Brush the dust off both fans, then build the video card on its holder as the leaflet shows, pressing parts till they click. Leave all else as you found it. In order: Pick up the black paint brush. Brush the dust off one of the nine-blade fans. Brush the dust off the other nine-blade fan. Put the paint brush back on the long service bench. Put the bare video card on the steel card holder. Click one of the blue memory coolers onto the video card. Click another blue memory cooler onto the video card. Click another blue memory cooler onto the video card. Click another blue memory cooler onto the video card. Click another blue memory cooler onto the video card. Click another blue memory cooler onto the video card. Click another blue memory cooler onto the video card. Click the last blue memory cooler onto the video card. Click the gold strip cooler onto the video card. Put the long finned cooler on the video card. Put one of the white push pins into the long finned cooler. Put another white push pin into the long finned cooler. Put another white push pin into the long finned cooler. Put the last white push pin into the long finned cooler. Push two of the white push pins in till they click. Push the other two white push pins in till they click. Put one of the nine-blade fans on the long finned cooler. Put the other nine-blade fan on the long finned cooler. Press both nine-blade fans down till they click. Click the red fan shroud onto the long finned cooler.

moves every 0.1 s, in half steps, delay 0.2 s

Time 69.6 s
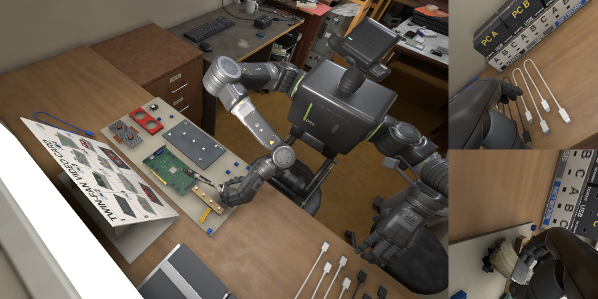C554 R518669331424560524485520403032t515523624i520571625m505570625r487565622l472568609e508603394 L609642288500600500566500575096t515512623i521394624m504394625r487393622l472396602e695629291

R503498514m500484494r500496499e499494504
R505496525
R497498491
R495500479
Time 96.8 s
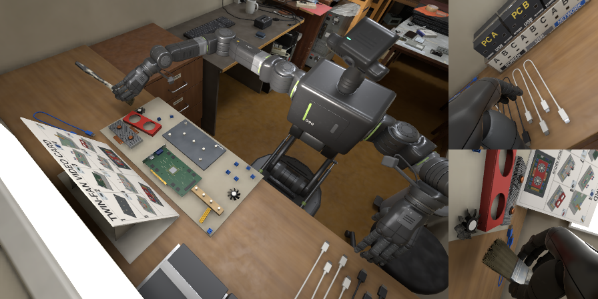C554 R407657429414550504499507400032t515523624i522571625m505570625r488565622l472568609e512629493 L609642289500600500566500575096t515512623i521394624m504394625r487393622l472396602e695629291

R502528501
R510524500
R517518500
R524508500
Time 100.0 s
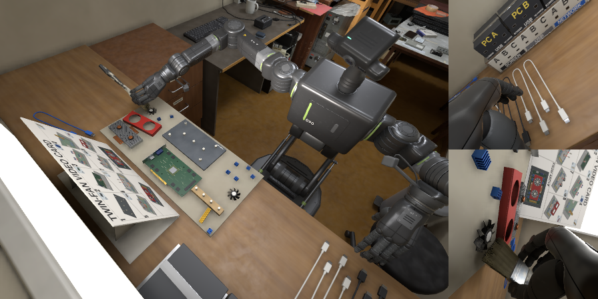C554 R423664431414550504493496400032t516523625i521571625m504570625r487564622l472568609e523624502 L609642289500600500566500575096t515512623i521394624m504394625r487393622l472396602e695629291

R492504470r500499500
R502498494t501530490i500484496r500497499
R504500532e517494514
R503498517t502534488i500481495m501486495
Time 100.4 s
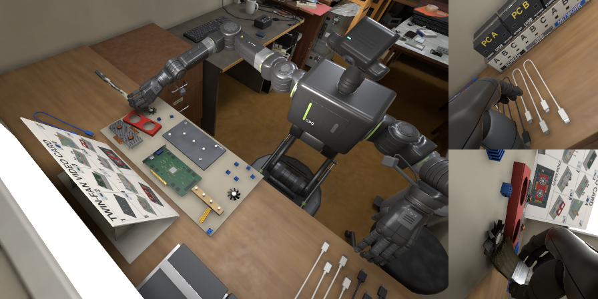C554 R419668429414551503494496400033t515523624i521571625m503570625r487565622l472568609e519625500 L609642289500600500566500575096t515512623i521394624m504394625r487393622l472396602e695629291

R498492474
R500498483t503538485i499480494m501485494
R503500524
R503498517t503540484i499478493r501497499e508498506
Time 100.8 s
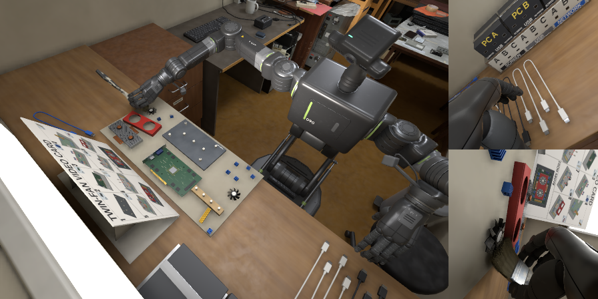C554 R420668430414551503494496400032t515523624i521571625m503570625r487565622l472568609e520625500 L609642289500600500566500575096t515512623i521394624m504394625r487393622l472396602e695628291

R500494478e492518494
R500496483e495512497
R502498526t502537485i500480494e512486508
R503500517t501530490i500484496m501487495e507488505
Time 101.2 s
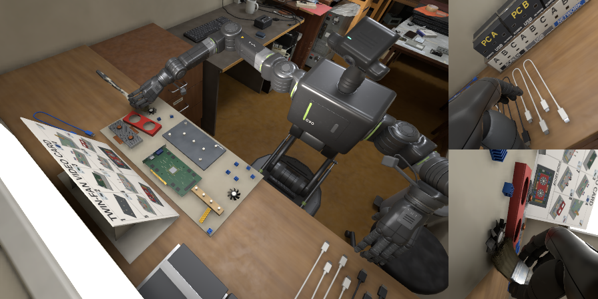C554 R420668429414551503494496400032t515523624i520571625m503570625r487565622l472568609e520626500 L609642289500600500566500575096t515512623i521394624m504394625r487393622l472396602e695629291

R500494476t500528491i500485496m501488495
R500494483t501532489i500483495m501487495
R502500526t500529491i500485496m501488496
R501498516t501533489i500483495m501487495
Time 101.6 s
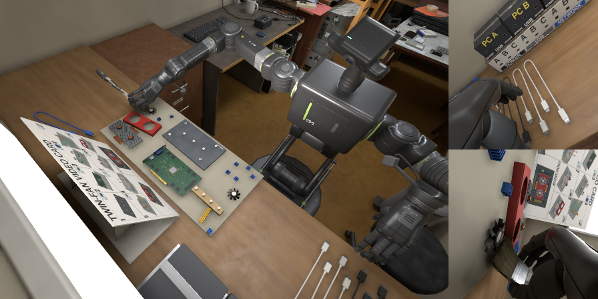C554 R420668430414551503494496400032t515523624i521571625m504570625r488565622l472568609e520625500 L609642289500600500566500575096t515512623i521394624m504394625r487393622l472396602e695629291

R500494476t501529491i500485496m501488496r500497499
R501496484t501531490i499484496
R503500524t501529491i499486497e512492508
R503498517t502531490i499485496m500488495e507500505
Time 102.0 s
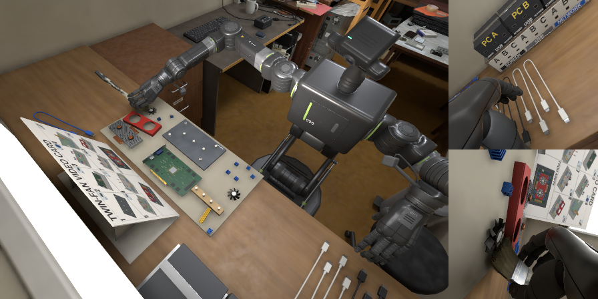C554 R420668429414551503494496400033t515522625i521570625m505570625r488565622l472568609e520625500 L609642289500600500566500575096t515512623i521394624m504394625r487393622l472396602e695629291

R500494476e490518493
R500494486t502533489i500483495m500487495
R502500526
R503500517t503537486i499481494m500486494
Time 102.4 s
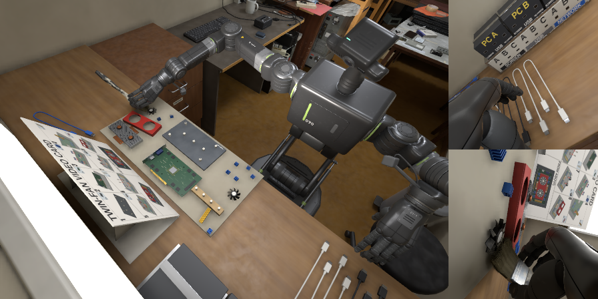C554 R420668429414551503494496400033t515523624i521570625m504570625r487565622l472568609e520626500 L609642289500600500566500575096t515512623i521394624m504394625r487393622l472396602e695629291

R500494476
R500494483t504540484i499479494m501485494r501496499
R502500526m501485494
R502498521
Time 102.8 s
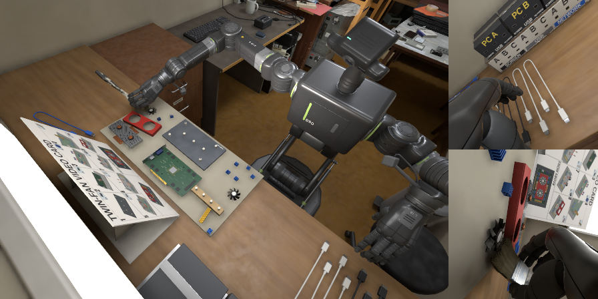C554 R420668430414551503494496400032t515523624i520570625m504570625r487565622l472568609e520625500 L609642289500600500566500575096t515512623i521394624m504394625r487393622l472396602e695629291

R502494487t502538485i500480494r500497499
R511482476r500498499
R524470497t501532489i499483495m500487495
R525464510499498502500t501529491i499485496m500488496
